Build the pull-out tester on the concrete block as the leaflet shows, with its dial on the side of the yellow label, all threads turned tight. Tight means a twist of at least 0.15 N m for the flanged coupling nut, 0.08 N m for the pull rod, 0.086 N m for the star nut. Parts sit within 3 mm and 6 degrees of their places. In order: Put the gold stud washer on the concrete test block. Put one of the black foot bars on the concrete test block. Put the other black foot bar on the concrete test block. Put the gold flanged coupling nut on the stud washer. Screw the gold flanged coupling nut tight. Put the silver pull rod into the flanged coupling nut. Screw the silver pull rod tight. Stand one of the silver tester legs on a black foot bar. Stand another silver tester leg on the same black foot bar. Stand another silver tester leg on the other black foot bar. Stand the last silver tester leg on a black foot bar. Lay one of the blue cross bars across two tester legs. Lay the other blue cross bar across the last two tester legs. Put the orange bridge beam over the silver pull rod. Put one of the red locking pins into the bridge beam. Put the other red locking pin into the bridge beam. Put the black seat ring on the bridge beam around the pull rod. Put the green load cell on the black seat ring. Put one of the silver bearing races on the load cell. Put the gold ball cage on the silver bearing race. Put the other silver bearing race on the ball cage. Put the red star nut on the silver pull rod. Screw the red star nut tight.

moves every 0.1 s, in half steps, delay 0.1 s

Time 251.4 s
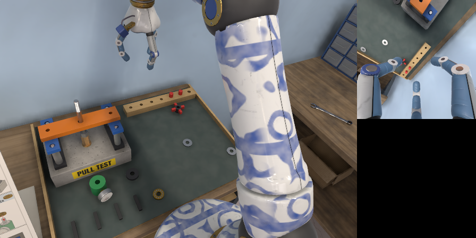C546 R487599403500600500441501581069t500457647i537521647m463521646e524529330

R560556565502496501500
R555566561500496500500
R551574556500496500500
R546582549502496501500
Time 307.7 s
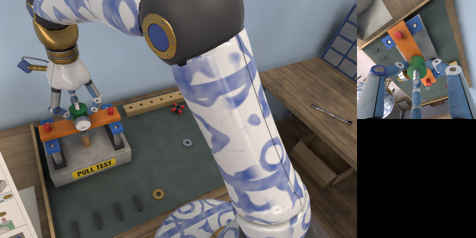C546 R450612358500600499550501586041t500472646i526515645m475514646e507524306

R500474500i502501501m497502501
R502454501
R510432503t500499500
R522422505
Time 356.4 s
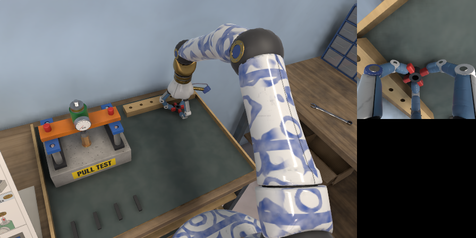C546 R517662415500600500449500414036t500476632i526516633m478510631e544558350

R500488500
R500468500
R494442494m506503498
R484420487
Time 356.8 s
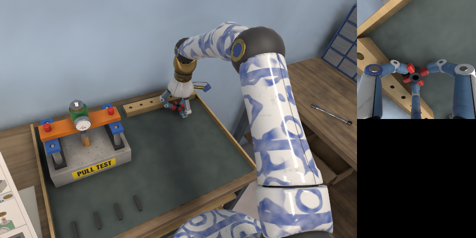C546 R517657415500600500449500414036t500476632i526516633m478511631e544554348

R475406479499496502500
R467406473499492502500
R461410467498490499500i490494495m505498497
R453414460498490499500
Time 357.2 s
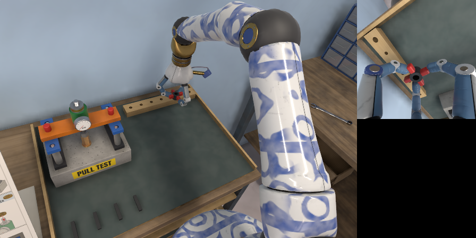C546 R512638410499600501452500412036t500476631i527516633m479511631e543543341

R449418456498488499500
R447426452498486499500
R441432449497484501500
R436438446499484502500
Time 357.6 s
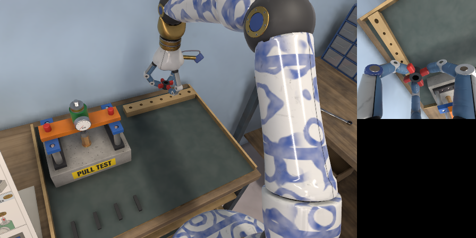C546 R501622400500600500460500408036t500476631i526516632m479510630e540534333

R434442445500482500500
R432448441498482499500i491493496m505501499
R428454439498482499500
R427458438499482502500
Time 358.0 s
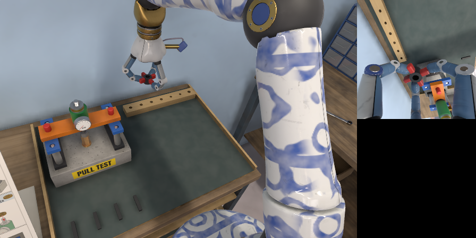C546 R486610388500600500472500404036t500476631i526516632m479510630e536529326

R427462438499482502500
R426468436498482499500
R424474435498480499500
R422480434500480500500
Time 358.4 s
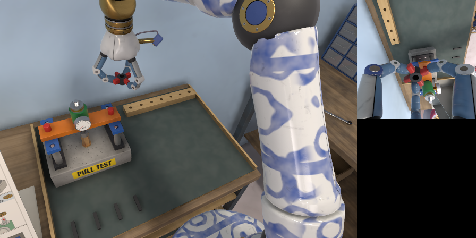C546 R471602374500600500486500401036t500476631i526516633m479510631e530527321

R427486438500484500500
R433492444499486502500
R446500454499490502500
R460506464
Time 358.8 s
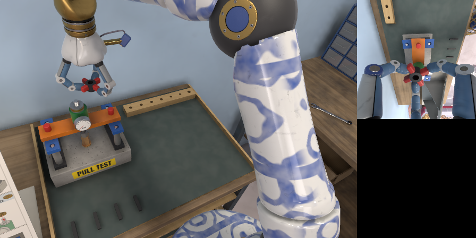C546 R455600361500600500498500400036t500476631i526516633m479510631e523529318

R473506478
R489502491i491492495m505502498
hold
hold
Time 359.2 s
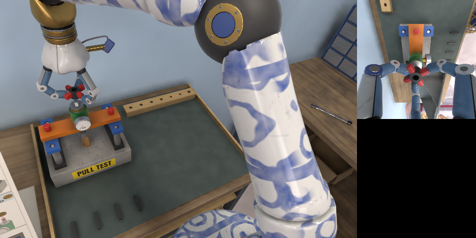C546 R451601358500600500498500400036t500476631i527516633m479510630e521529318

R500502500
R498506499i490494495m504499498
R498510499
R498510499
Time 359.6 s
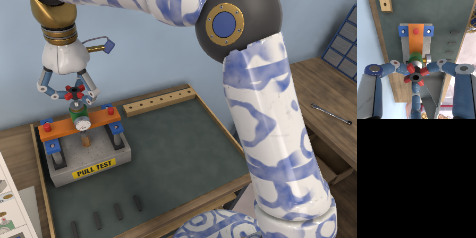C546 R451601357500600500498500400036t500476631i527516633m479510630e521529318

R498510499
R500510500
R500512500
R500512500
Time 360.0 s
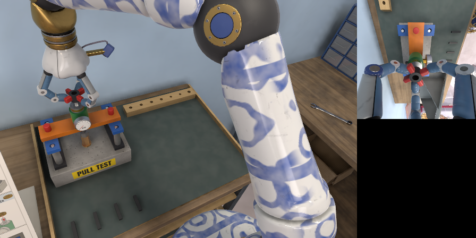C546 R450604357499600500498500400035t500476631i526516632m479509630e521530318

R498510499
R497508501i491493496m505501498
R497510501
R499512502
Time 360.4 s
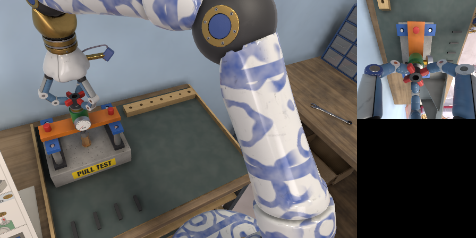C546 R450606357500600500498500400035t500477631i526516632m479509630e520530318

R500498500
R499496502
hold
hold
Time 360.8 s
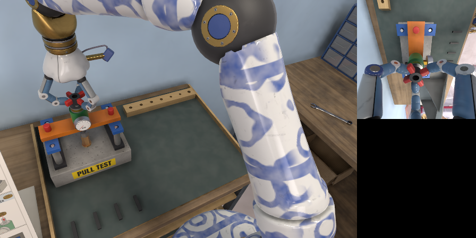C546 R450606357500600500498500400035t500477631i527516632m480509630e520530318

hold
hold
R499500502500520500500
R499500502500542500500
R499500502500574500500
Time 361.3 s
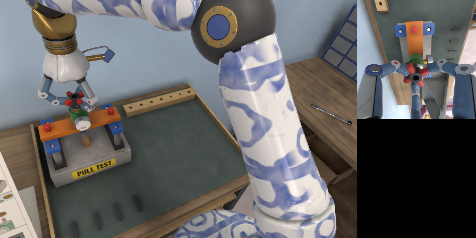C546 R450606357500600500484500401035t500477631i527516632m480509630e520530318

R499500502500598500500t500502499i491492496m504502499
R499500502500610500500
R499500502500614500500
R502500501501614498500i489494496m503500499
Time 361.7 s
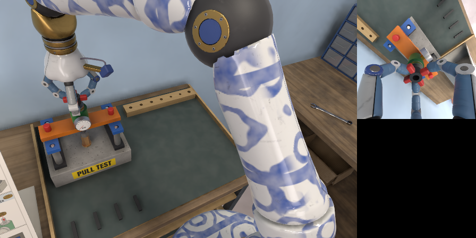C546 R450606357499600500420499440035t500477631i528515633m481510630e518529315

R502500501501614498500
R502500501500614500500
R502502501500612500500
R502502501501612498500
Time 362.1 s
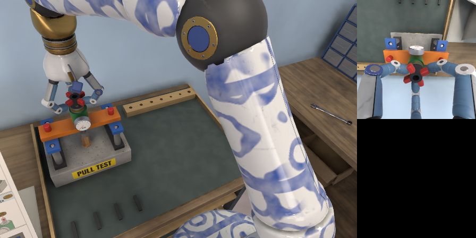C546 R450606357499600500402499519035t500477631i527516633m480509630e515529311

R502500501501612498500
R502500501500612500500
R502502501500612500500
R503502499500612500500
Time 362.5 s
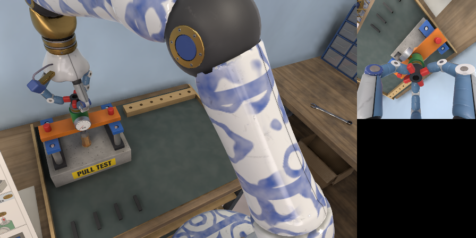C546 R450606357499600500447500585035t500477631i527516633m480509630e513529308

R503502499501612498500
R503502499501612498500
R503502499500612500500i490493496m504501499
R503502499500612500500
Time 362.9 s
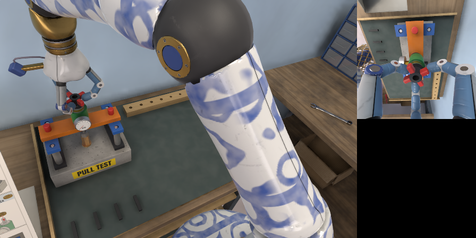C546 R450606358499600500527500596034t500477631i527516633m480509630e510529304

R501502498498612499500
R501502498498612499500
R501502498500612500500
R501502498501612498500
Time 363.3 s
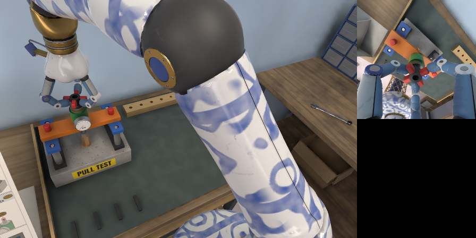C546 R450606358499600500589501545034t500477631i527515632m480509630e508529301

R499502497498612499500
R498500499500612500500
R498500499500606500500
R498502499500566500500
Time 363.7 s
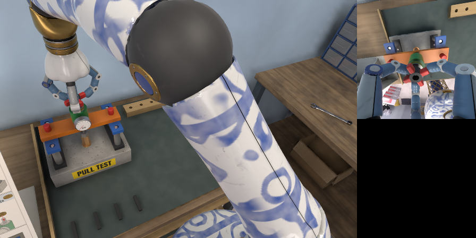C546 R450606357499600500594501467035t500477631i527516632m480509630e504531298

R500502500500524500500
hold
hold
Rt500502499i493495497m503501499
R498500499498498499500t500501500i497498500m501500500
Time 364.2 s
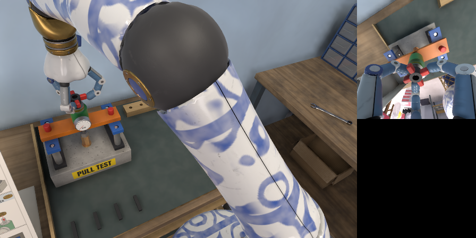C546 R450607357499600500590501457035t500477631i527516632m480509630e504531297

R498500499498496499500t500499500i500500501m499500500
R499502502500496500500t500498500i501500500m499501500
R500502500500494500500t500497500i501500501m498502500
R500500500500490500500t500497500i502501502m498502500
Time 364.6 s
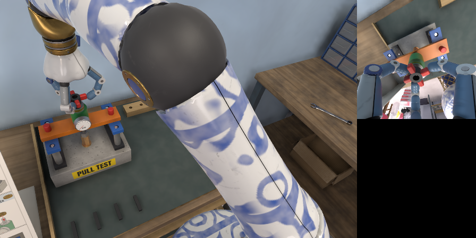C546 R450607357500600500591500459038t500475631i529517633m479509630e504531298

R500500500499480502500t500494501i505502507m493505503
R500500500499464502500t500492506i507504512m487510511
R500500500500432500500t500491508i506503509m487510511
R500498500500404500500i502501502m492506507
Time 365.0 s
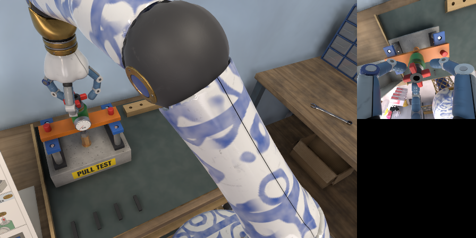C546 R450607357500600500598500479056t500468635i536520643m469516638e504531299

R502498501500392500500t500495504i498499497m499501501
R502500501499388502500i497499496
R500500500499388502500t500499500
R500498500499388502500t500499500
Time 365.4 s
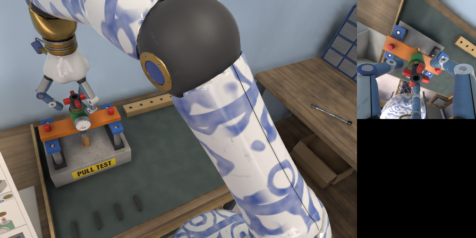C546 R450607357500600500577500564062t500462641i534520641m466519641e508529302

R500498500500388500500
R500500500500388500500
R500500500499388502500
R500500500499390502500
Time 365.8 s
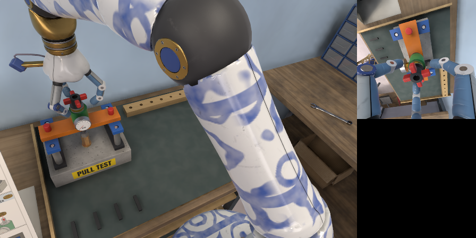C546 R450607357500600500516500599062t500461641i534520641m466519641e510529305

R502500501500390500500
R500500500500388500500
R500500500500388500500
R500498500500388500500
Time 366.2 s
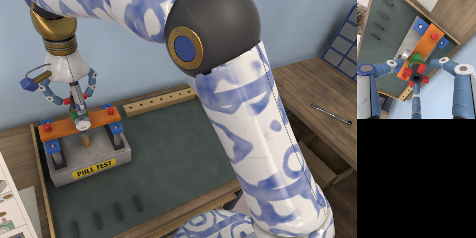C546 R450607357500600500430499572062t500461641i534520641m466519641e514529309

R500498500500388500500
R500500500498388499500
R500500500498390499500
R500500500499390502500
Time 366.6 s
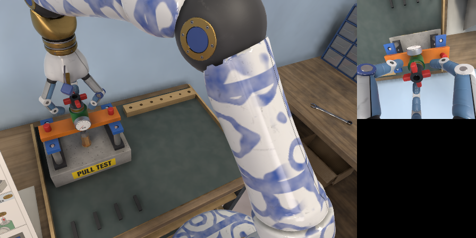C546 R450607357500600500400500508062t500461641i534520641m466519641e516529312

R501500498499388502500
R500500500500388500500
R500500500500388500500
R500500500500388500500
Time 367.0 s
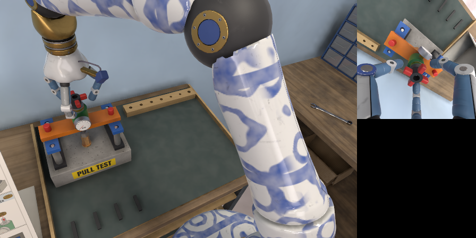C546 R450607357500600500434500425062t500461641i534520641m466519641e519530316

R502498501500388500500
R500498500500390500500
R500500500499390502500
R500500500499388502500
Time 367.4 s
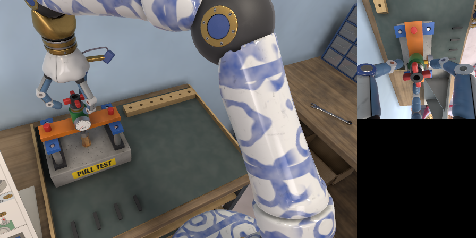C546 R450607357500600500510500401062t500461641i534520641m466519641e521531320

R500500500500388500500
R500500500500396500500
R500500500500434500500
hold
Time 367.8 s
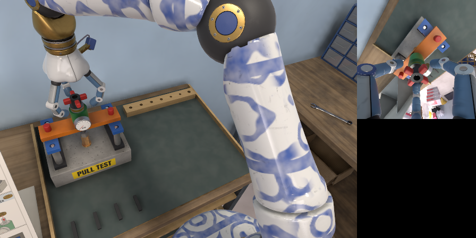C546 R450607358500600500571500430062t500461641i534520641m466519641e523533323

hold
R501500498499500502500
hold
hold
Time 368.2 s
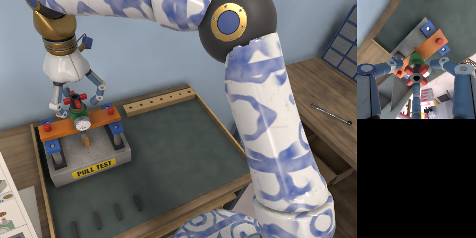C546 R450607357499600500573500431062t500461641i534520641m466519641e523533324

R500498500500502500500t500502498i498498497m503499497
Rt500505494i496497494m505498494
R500500500500502500500i496497494m504498494
R500500500500504500500i496498495m504498495
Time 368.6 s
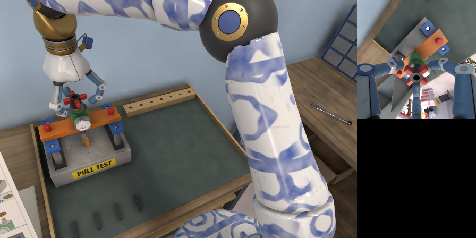C546 R450607357499600500572500430053t500465636i530517636m471517635e523533323

R500500500500506500500t500500501i496498497m504497497
R500498500500510500500t500496504i500500501m504497498
R500498500500520500500i501500501m504498499
R500500500501536498500t500498503m504498500
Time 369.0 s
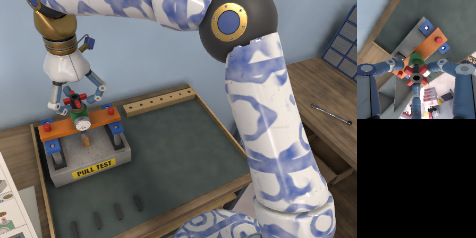C546 R450607357499600499565500424050t500462639i529517635m475514632e523532323

R500500500501568498500m504498500
R500500500500596500500m504498500
R500500500500608500500m504497500
R500500500500610500500m504497500
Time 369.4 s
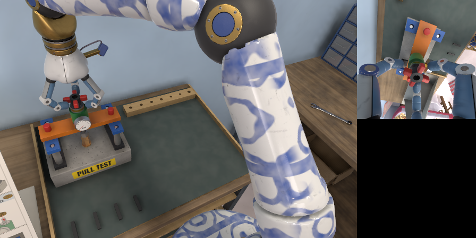C546 R450607357499600500509500400048t500462640i529516635m479513633e521531320

R500500500501612498500m504497500
R502500501501612498500m504497500
R502500501500612500500m505497500
R502500501500612500500t500501499m501499499
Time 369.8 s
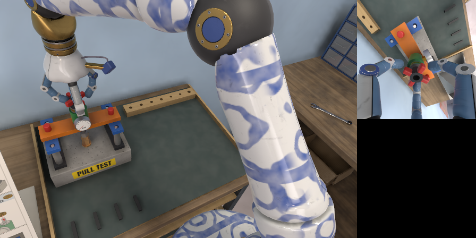C546 R450607357499600500433500426045t500462640i529516635m483511633e519530316

R500498500500610500500t500508493i496498498m503498497
R500500500500610500500t500511492i492496497m505496495
R502500501500612500500t500510493i491495496m507495495
R500498500500612500500t500506497
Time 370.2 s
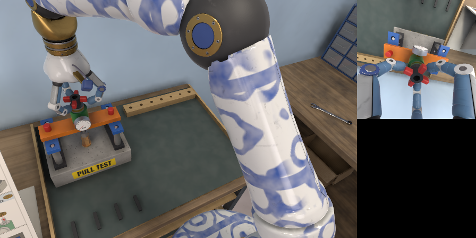C546 R450607358499600500400499499035t500468635i523514632m486511631e516529312

R499498497500612500500t500508495i496497497m507493496
R499498497500612500500
R501498498500610500500m506492496
R499496497499610497500t500508496i500499499
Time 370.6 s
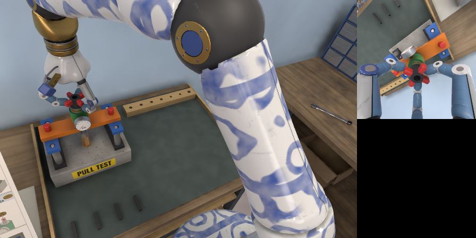C546 R450607358499600500424499565032t500468634i520512630m487510631e514529310

R498496499499612497500
R498498499500612500500
R498498499502612501500
R498498499500612500500
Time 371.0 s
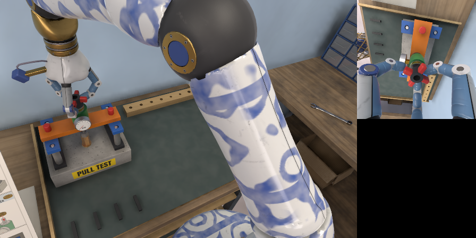C546 R450607357499600500507500600032t500467634i520512630m487510631e511529306

R498498499501610498500i500499500m505491495
R497498501501610498500
R499498502500612500500
R499498502500612500500
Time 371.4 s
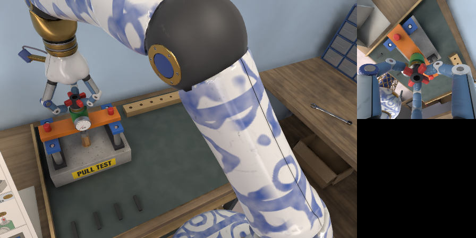C546 R450607357500600500578500563032t500467634i520512630m487510631e508529302

R499498502500612500500
R499498502500612500500
R499498502501610498500e479508479
R501498503501604498500
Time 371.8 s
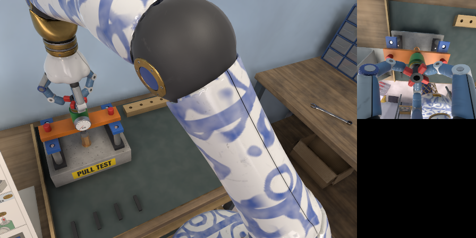C546 R450607357499600500600501496032t500467634i520512630m487510631e506530300

R501498503500566500500i501499501m505490494
R501498503500524500500
hold
hold
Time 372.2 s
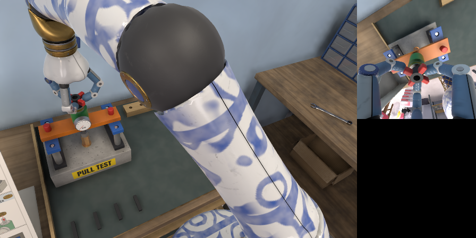C546 R450607357500600500591500458033t500467634i520512631m487510631e503531297

Rt500506498m505494496
Rt500502499i500499500m502497499
R503498504500496500500t500499501i501500500m499500500
Rt500499502i501501500m499500500
R501498503500494500500t500499502i502501500m498500500
R500500500500488500500t500498503i503501500m498501499
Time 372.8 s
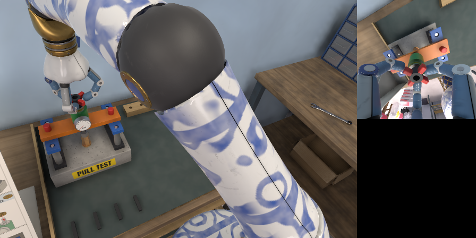C546 R450607357500600500591500460036t500465636i521513631m484511632e504531298

R500500500500478500500t500494506i507504504m494503500
R502500501500462500500t500492509i512506510m483508506
R500500500499432502500t500496506i514507511m484508509
R500500500499404502500t500498502
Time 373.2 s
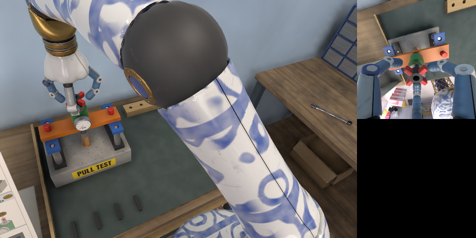C546 R450607357499600500599501489060t500458645i533519640m471517637e505530299

R500500500500392500500t500502497i502501501
R502500501500390500500t500502496i498499499
R500498500500388500500
R500498500499388502500t500501498
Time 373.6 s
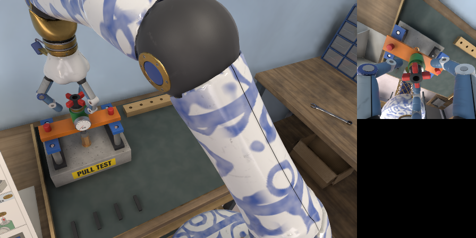C546 R450607357500600500577500564063t500460642i535520641m467520640e508529302

R500498500499388502500i499499500
R500500500500388500500
R500500500500388500500
R500500500500388500500
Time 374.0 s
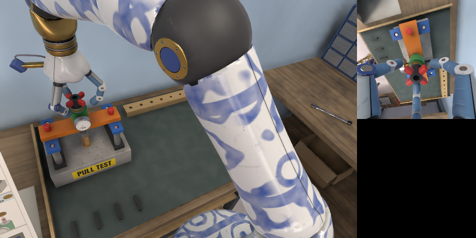C546 R450607357499600500504500600061t500461641i534520641m467520641e511529305

R502500501500390500500
R501500498498390499500
R501500498498388499500
R500500500499388502500
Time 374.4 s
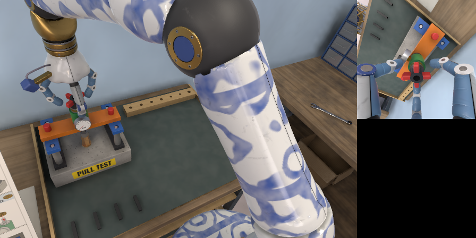C546 R450607357500600500438500578061t500461641i534519641m467520641e513529308

R500498500499388502500
R500498500500388500500
R500500500500388500500
R500500500500390500500
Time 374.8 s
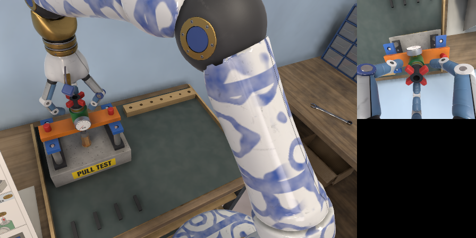C546 R450607357499600500400499507061t500461641i534519641m467520641e516529311

R500500500500390500500
R500500500500388500500
R500500500500388500500
R500498500500388500500
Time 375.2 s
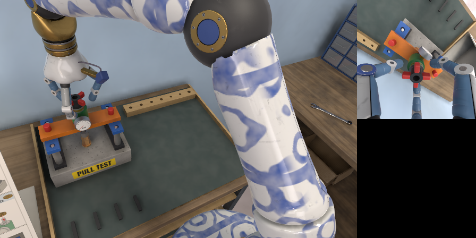C546 R450607357500600500435500424061t500461641i534519641m467520641e519530316

R500498500500388500500
R500500500499388502500
R500500500499390502500
R502500501500390500500
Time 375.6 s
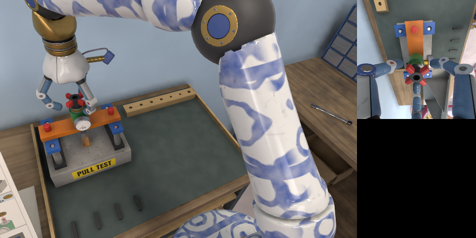C546 R450607357499600500511500401061t500461641i534519641m467520641e521531320

R500498500500388500500
R500500500500396500500
R500500500500434500500
hold
